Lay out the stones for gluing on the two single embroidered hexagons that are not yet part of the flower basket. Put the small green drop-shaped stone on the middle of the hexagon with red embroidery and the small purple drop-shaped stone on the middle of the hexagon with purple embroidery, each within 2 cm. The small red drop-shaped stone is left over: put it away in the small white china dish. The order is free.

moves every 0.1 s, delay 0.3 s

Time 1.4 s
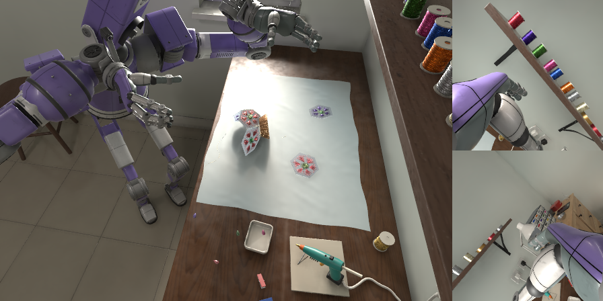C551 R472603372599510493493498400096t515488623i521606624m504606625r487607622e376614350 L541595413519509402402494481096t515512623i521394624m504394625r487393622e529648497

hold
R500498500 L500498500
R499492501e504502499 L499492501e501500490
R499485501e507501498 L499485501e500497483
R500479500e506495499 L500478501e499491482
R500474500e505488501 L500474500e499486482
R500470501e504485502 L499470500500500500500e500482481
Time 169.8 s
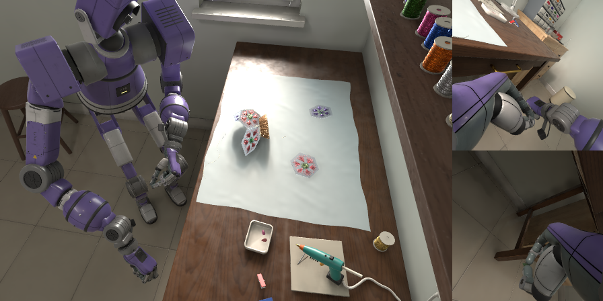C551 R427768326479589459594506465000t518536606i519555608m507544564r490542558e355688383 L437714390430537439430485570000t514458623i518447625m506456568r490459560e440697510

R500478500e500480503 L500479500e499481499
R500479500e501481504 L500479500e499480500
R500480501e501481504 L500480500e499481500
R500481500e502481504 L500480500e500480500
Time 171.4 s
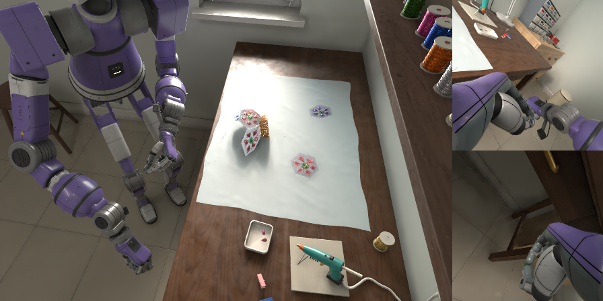C551 R427748327479589460594506465000t518536606i519555608m507544564r490542558e356669387 L437694390430537439431484570000t514458623i518447625m506456568r490459560e440679510

R493467500502497499500
R494462501502497499500
R496456502502497499500
R497452503502496499500
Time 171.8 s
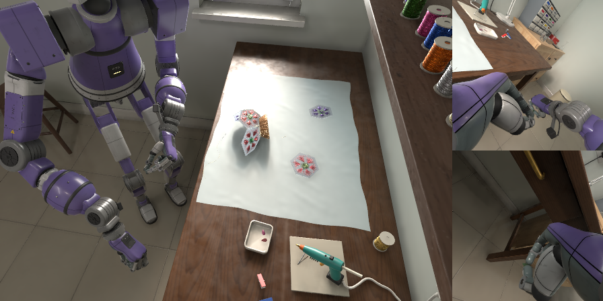C551 R424740327481590460594506467000t518536606i519555608m507544564r490542558e351667385 L437694390430537439431484570000t514458623i518447625m506456568r490459560e440679510

R500451503502496499500
R503452504503496499500
R507452505503495499500
R511453506503495499500
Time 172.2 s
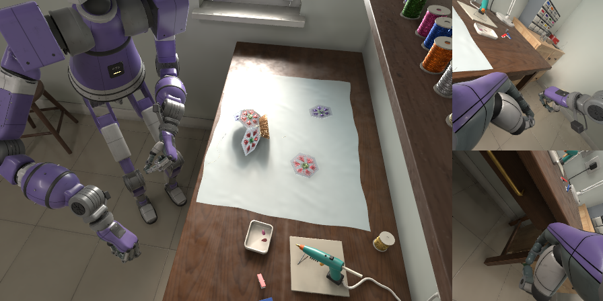C551 R423719328485591462596505473000t518536606i519555608m507544564r490542558e340656379 L437694390430537439431484570000t514458623i518447625m506456568r490459560e440679510

R516455508503495499500
R520457509503495499500
R525460509503495498500
R529464510503495498500
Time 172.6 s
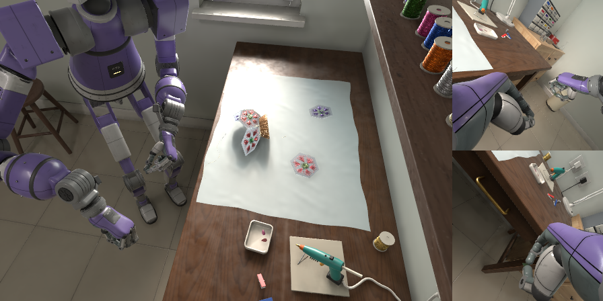C551 R427700331489593464598504480000t518536606i519555608m507544564r490542558e338649374 L437694390430537439431484570000t514458623i518447625m506456568r490459560e440679510

R534469511503495499500
R538474512503495499500
R542481512503495499500
R544488512503495498500e540502492
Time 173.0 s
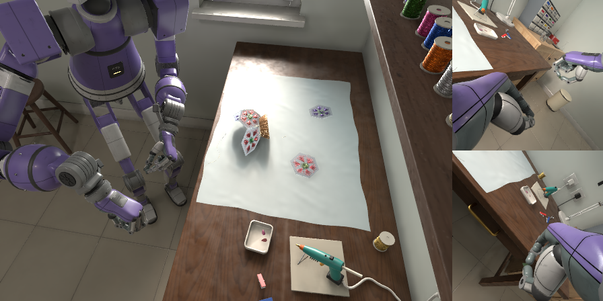C551 R439685335493594467599503487000t518536606i519555608m507544564r490542558e347648368 L437694390430537439431484570000t514458623i518447625m506456568r490459560e440679510

R545495511502496498500
R545502511502496498500
R545510511502496499500
R543516510502496499500
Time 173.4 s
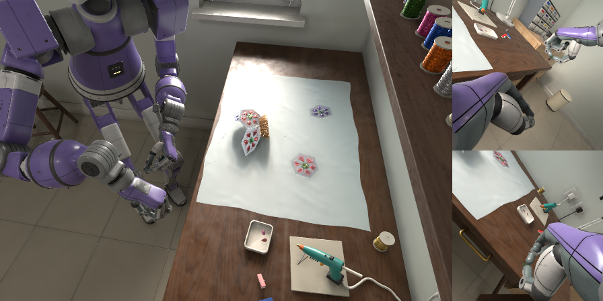C551 R457679340497596471600501494000t518536606i519555608m507544564r490542558e363649365 L437694390430537439430484570000t514458623i518447625m506456568r490459560e440678510

R541523509502496498500
R537527507502496498500
R534533506501496498500
R530536505
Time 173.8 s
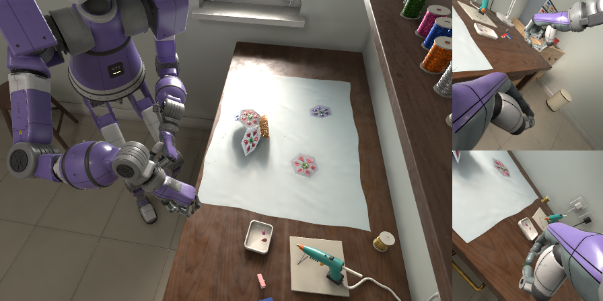C551 R475686345500597474600500500000t518536606i519555608m507544564r490542558e379652367 L437694390430537439430484570000t514458623i518447625m506456568r490459560e440678510

R522535504500499499500
R515531503
R509526501
R505520501
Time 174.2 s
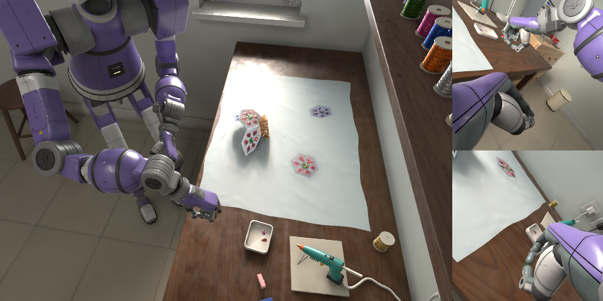C551 R487698347502597475600499504000t518536606i519555608m507544564r490542558e389654371 L437694390430537439430484570000t514458623i518447625m506456568r490459560e440678510

R503513500
R501509500
R500506500
R500504500
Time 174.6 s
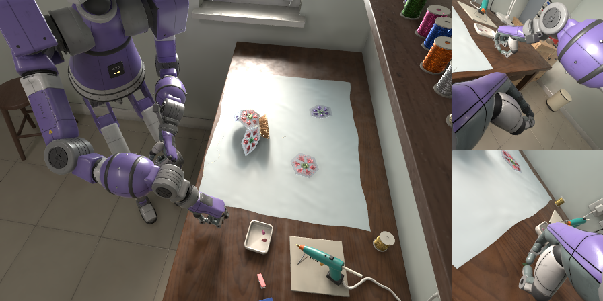C551 R490707347502597476600499504000t518536606i519555608m507544564r490542558e394657375 L437694390430537439431484570000t514458623i518447625m506456568r490459560e440678510

hold
hold
hold
Lt500499500i500499501
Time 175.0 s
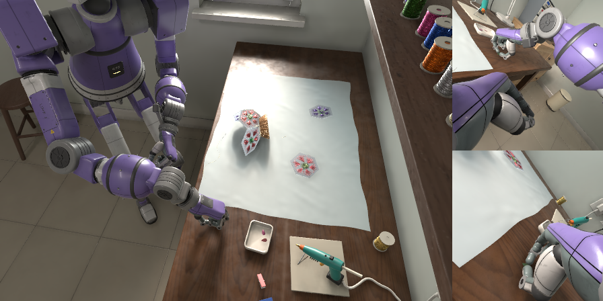C551 R491710347503597475600498504000t518536606i519555608m507544564r490542558e394657376 L437694390430537439431484570000t514458623i518447625m506456568r490459560e440678510

Lt500511502i499486503m500500501r500500501
Lt499528504i497469503m500500503r500500502
Lt500546501i498456498m500500505r500501504
Lt501540499i499461495m500500505r500501505
Lt502526497m500500502
Lt501514496m500500502
Lt500507498m500500501
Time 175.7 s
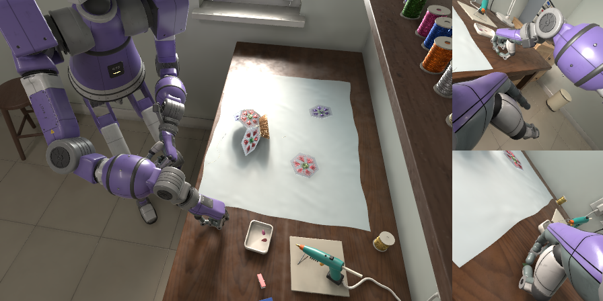C551 R491710347503597475600498504000t518536606i519555608m507544564r490542558e394657376 L437694390430537439431484570044t514493627i515411628m506457572r490460563e440678510

hold
Lt499492501i499503501
R500501500 Lt500485502i500508502
Rt501503498i500499499 Lt500487501i500511501
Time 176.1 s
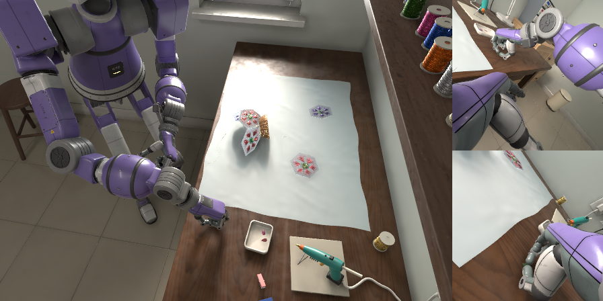C551 R491710347503597475600498504000t518536606i519555608m507544564r490542558e394657376 L437694390430537439431484570071t515512623i516395624m506457574r490460566e440678510

R500502500t500501500i500499500 Lt500490498i500512500
Rt500499500i500501500 Lt500491492i499510494
Rt500498500i500502500 Lt501487483i500512486
Rt500497500i500503500 Lt501490485i501512483
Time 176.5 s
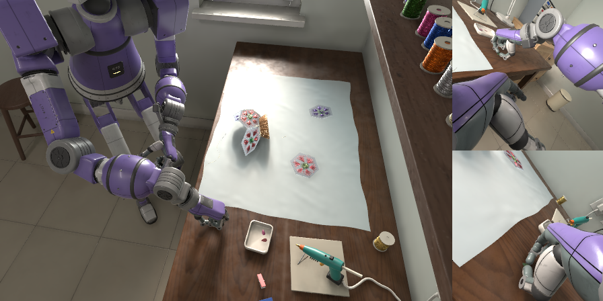C551 R491710347503597475600498504000t518536606i519555608m507544564r490542558e394657376 L437694390430537439431484570051t515498624i515407625m506457574r490460566e440678510

Ri500504500m500499503r500499503 Lt500491489i501510488
Rt500499500m500500506r500499505 Lt500490496i501510495
Ri499502500m500499507r500499505 Lt501490499i501510499
Rt500498500i499503500m500500506r500499505 Lt500498500i500501500
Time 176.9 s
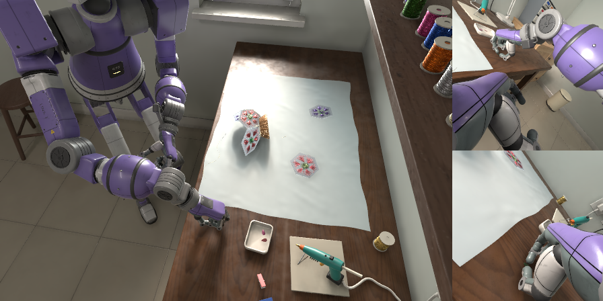C551 R491710347503597475600498504003t518533606i519558608m507544565r490542558e394657376 L437694390430537439431484570029t516484608i516423608m506457574r490460566e440678510

R500499500i499503500m500500504 Lt500499499i500501499m500500498r500500499
R500498500t500497500i500503500 Lt500501500i500504500m501500500r500500501
R500496500i500502500m500500502r500500501 Lt501499500i501505500m500500501
R500493500t500497500i500503500 Lt501496500m500500501r500500501
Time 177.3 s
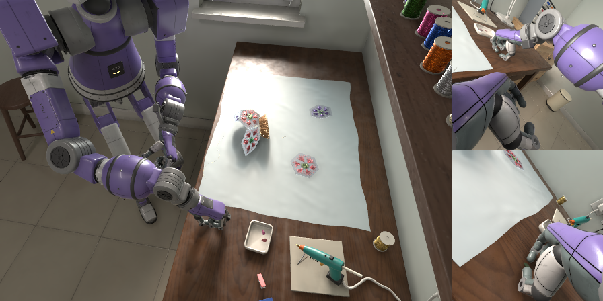C551 R491710347503597475600498504006t518532606i518562608m507543573r490540565e394657376 L437694390430537439431484570019t516477606i517429607m506457574r490460566e440678510

R500488500i499503500 Li500501500
R499482499t499497500i499503500 Lt500499500
R494475498t499492501i499507500 Lt500500499i500503499m500500499r500500499
R487469496500501499500t499490500i499509500 Lt500499500i500501500m500499500
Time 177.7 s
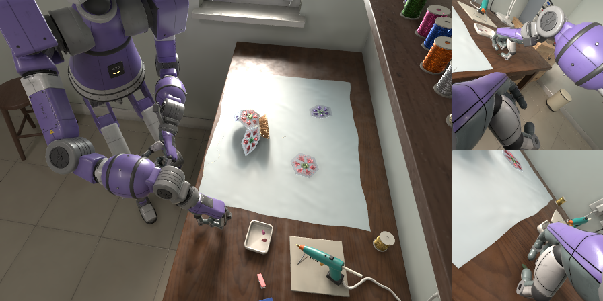C551 R491707347503597475600498504010t518529606i518565608m507543574r490540566e394657375 L437694390430537439431484570013t517474606i518434607m506457574r490460567e440678510

R477464493500502498500t499492500e474492485 Lt500499500i500501500m500500499
R468463490500502498500 Lt500496499i500503499m500500498r500500498
R462465488500503498500 Lt500499500i500501500m500500501r500500501
R459470486500503498500 L501498499501499500500i500499501m500500501r500500501
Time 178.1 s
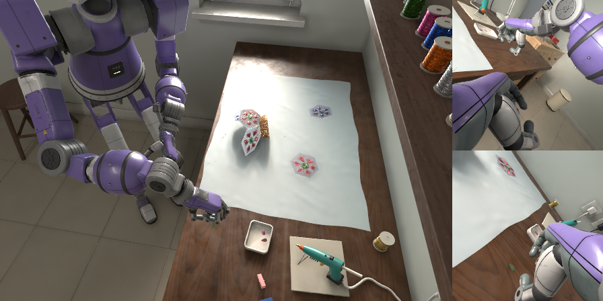C551 R486695346504597475600497502024t517520606i516574608m507543574r490540566e388655371 L437694390430537439431484570012t517473606i518435607m506456574r490460566e440678510

R455475484500503497500 L506492496503498498500t500501501e498502493
R454479483500503497500 L512485492506496497500e502505487
R452484482500503497500 L519481487508494495500e507508477
R453487481500503497500 L523481484511493494500e511510469
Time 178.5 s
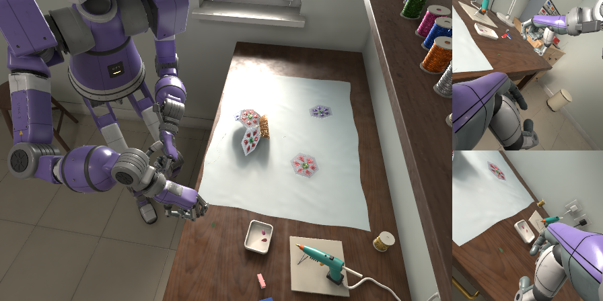C551 R469682340507596474600493499026t516519606i516575608m507543574r490540566e371651366 L438693389431539439430483569011t517471606i518435608m506456574r490460566e439679509

R452491480500503497500 L526483482513492492500e518510461
R452494479500503497500 L528486480514490492500e525508456
R451498479500503497500 L527489479515490492500e531505452
R452500479500503498500 L526491480515490492500e534501451
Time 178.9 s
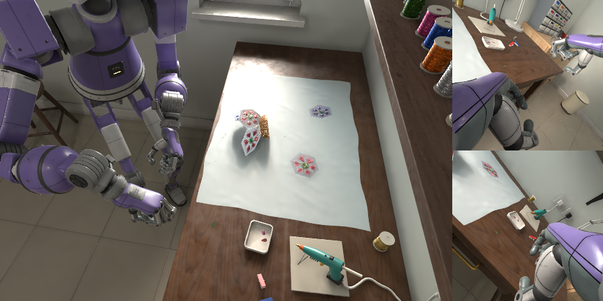C551 R449676333510596473599488494026t516518606i516575608m507543574r490540566e351647366 L447686383441553440422480559011t517472606i518435608m506456574r490460566e444682497

R455503480500503498500 L525494480515490491500e536496452
R459505481500503498500 L525496480515490491500e537491452
R465506483 L525498480515490491500e537486452
R473506486500501499500 L524500480515491492500e535482454
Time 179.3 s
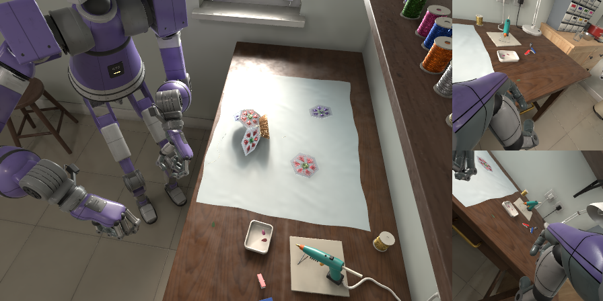C551 R430676324513595472598484490026t516518606i516575608m507543574r490540566e334640370 L458683375456571445412479543011t517472606i518435608m506456574r490460566e457683478

R480505490 L525501479515490492500e528479455
R486504493 L525503478515490492500e515479457
L524505478515490492500e505480460
R498502499 L524508478515491491500
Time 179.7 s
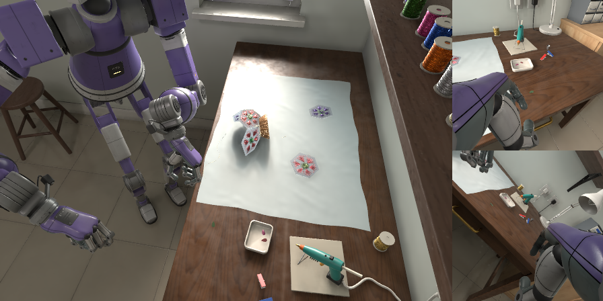C551 R418678318514595472598482488026t516518606i516575608m507543574r490540566e325635373 L469683367473586456405483525011t517472606i518435608m506456574r490460566e471676459

L524513477515491491500e504477463
L524517477515491492500e508472464
L523523478513491493500e509469466
L521527481511492493500e506470470
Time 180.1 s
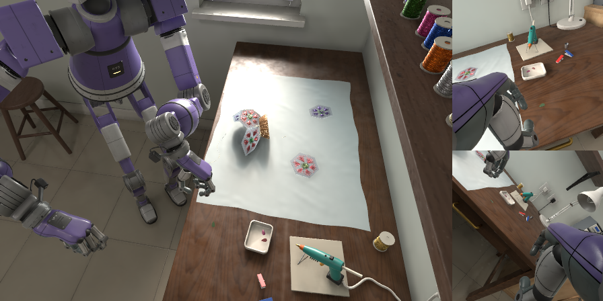C551 R416679317514595472598482488026t516518606i516575608m507543574r490540566e325634373 L480687358489596474401491509011t517472606i518435608m506456574r490460566e473667442

L516530486507494495500e504477478
L510527492503497498500e504486488
L505522496e503493495
L502515499e502498499
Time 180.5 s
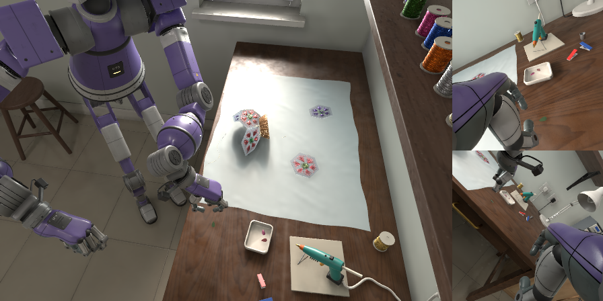C551 R416679317514595472598482488026t516518606i516575608m507543574r490540566e325634373 L489698351500599489400500497011t517472606i518435608m506456574r490460566e476655430

L501508500
R500500500
hold
hold
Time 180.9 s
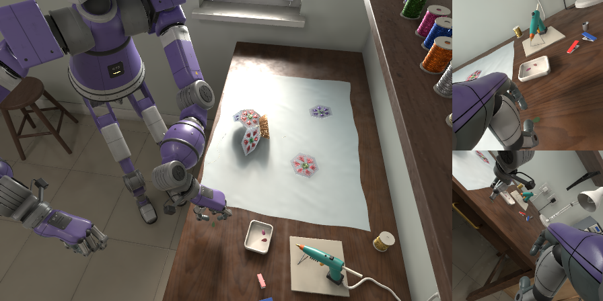C551 R416679317514595472598482488026t516518606i516575608m507543574r490540566e325634373 L490705350501599490400500496011t517472606i518435608m506456574r490460566e476654429

L499503498
L499506497e499496496
L499508496e500495496
L500508497500501500500e500496496
L499508498e499497497
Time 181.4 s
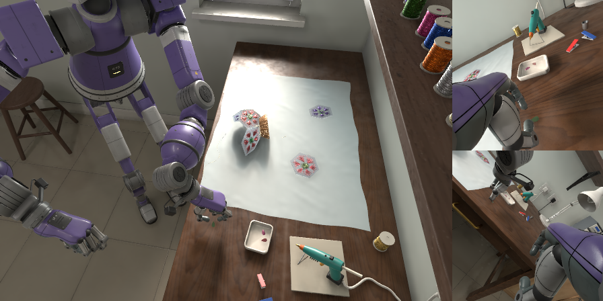C551 R416679317514595472598482488026t516518606i516575608m507543574r490540566e325634373 L490706349500599490400500496011t517472606i518435608m506456574r490460566e476653428

L500506498e500497498
L500506499e501497498
L500504500e502497499
Le502498499
